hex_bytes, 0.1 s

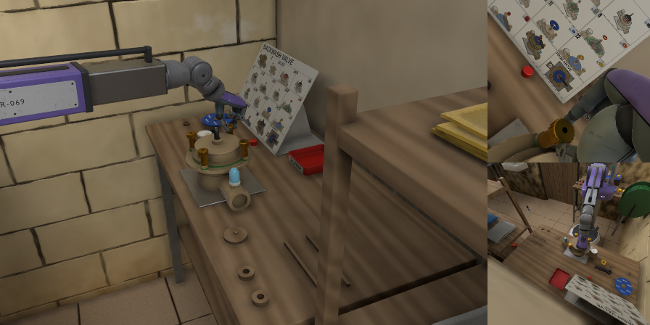R -62 549 1202, -1 100 0, 78 0 63, 0, tips 9 33 121, 16 64 123, 7 32 75, -8 29 68, -16 30 59. Base. Camera 694, -2 49 87, 100 4 0

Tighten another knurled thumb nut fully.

7F780B805809804817FFF8008008008008008008008008008008008008008008008017FD7FC
